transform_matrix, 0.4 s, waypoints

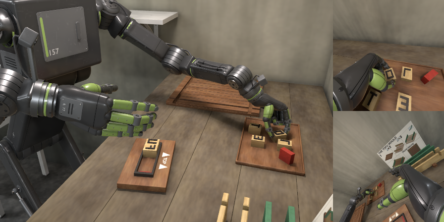R 536 -170 298, 10 97 -23, 99 -13 -11, 96, tips 15 -12 123, 21 106 124, 4 106 125, -13 107 122, -28 104 102. L 686 352 33, 38 -28 -88, -60 -80 0, 21, tips 15 -21 124, 15 -70 125, 7 -43 71, -10 -40 63, -21 -40 57. Base. Camera 923 -562 538, -55 71 -44, 80 61 0
right matrix: 0.135 0.986 0.101 0.536 0.213 -0.128 0.969 -0.170 0.968 -0.110 -0.227 0.298; gripper: 0.096; thumb: 0.015 -0.012 0.123; index: 0.021 0.106 0.124; middle: 0.004 0.106 0.125; ring: -0.013 0.107 0.122; little: -0.028 0.104 0.102
left matrix: 0.701 -0.602 0.381 0.686 -0.531 -0.798 -0.284 0.352 0.475 -0.003 -0.880 0.033; gripper: 0.021; thumb: 0.015 -0.021 0.124; index: 0.015 -0.070 0.125; middle: 0.007 -0.043 0.071; ring: -0.010 -0.040 0.063; little: -0.021 -0.040 0.057
base: 0.000 0.000 0.000

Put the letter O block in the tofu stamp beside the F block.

right matrix: 0.135 0.986 0.101 0.536 0.213 -0.128 0.969 -0.170 0.968 -0.109 -0.227 0.298
left matrix: 0.700 -0.609 0.373 0.686 -0.535 -0.793 -0.292 0.351 0.474 0.004 -0.881 0.055; gripper: 0.006; thumb: 0.017 -0.041 0.119; index: 0.018 -0.051 0.120; middle: 0.007 -0.043 0.067; ring: -0.010 -0.040 0.060; little: -0.021 -0.040 0.054
base: 0.000 0.000 -0.001
